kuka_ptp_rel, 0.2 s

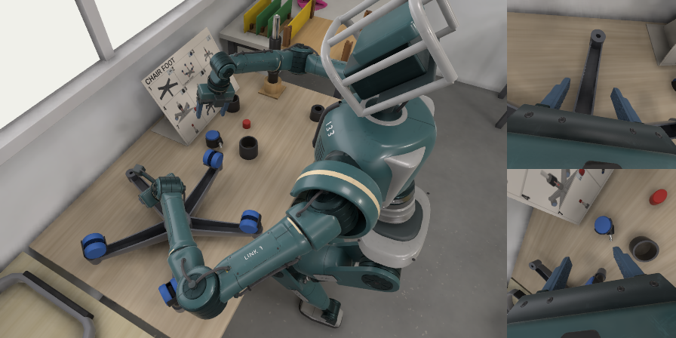R joints 77 20 -68 87 64 -96 -79, 548 -57 207, 28 6 -96, -62 -75 -23, 77. L joints 63 58 -76 101 -127 48 35, 576 255 115, 62 -19 -76, -29 -96 1, 76. Torso joints 231. Base. Camera 39 607 955, 28 -54 -79, -89 -46 0

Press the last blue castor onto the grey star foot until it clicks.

R: PTP_REL {A1 -0.41, A2 -1.21, A3 -1.74, A4 -7.13, A5 1.96, A6 0.64, A7 -11.20}
